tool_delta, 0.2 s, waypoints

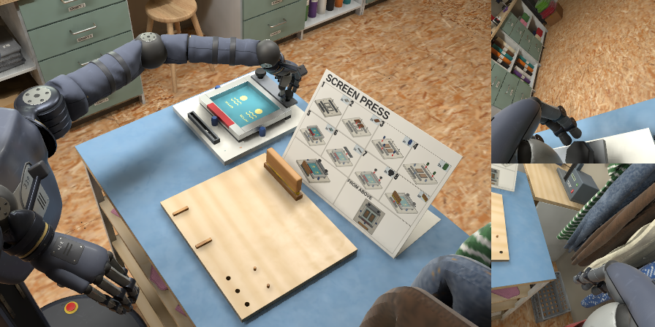R -236 734 425, 0 100 0, 99 0 -15, 96, tips 15 -12 123, 21 106 124, 4 106 125, -13 107 122, -28 104 102. L 132 988 1239, 0 100 0, -57 0 -82, 40, tips 16 -19 125, 23 -74 126, 6 -74 126, -10 -40 66, -21 -39 59. Base. Camera 1933, 0 72 69, 100 0 0

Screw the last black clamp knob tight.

R500500500t500500500 L500500500499501500499t500500500i500500500m500501500r500500500l500500499 B500500500
